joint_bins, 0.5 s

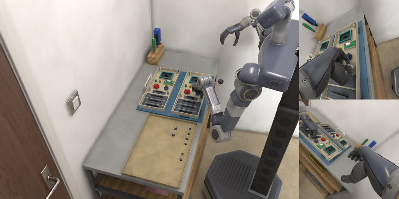R joints 89 47 -36 105 89 -107 -31, 353 -386 231, 11 22 -97, 84 50 21, 66, tips 14 6 125, 21 87 126, 4 87 125, -12 88 122, -28 89 109. L joints 34 18 -70 111 25 -80 -8, 382 -13 44, 0 1 -100, -60 80 0, 1, tips 18 -34 106, 19 -56 108, 6 -45 63, -10 -43 56, -22 -42 51. Torso joints 589. Base. Camera -84 1281 1228, 41 -63 -66, -86 -51 -5

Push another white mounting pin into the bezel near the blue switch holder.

128 128 128 128 128 128 128 176 128 128 128 128 128 128 128 128 128 128 128 128 128 128 128 138 116 121 130 117 137 117 0 128 128 128 128 128 128 128 129 129 128 128 129 128 129 128 128 128 128 128
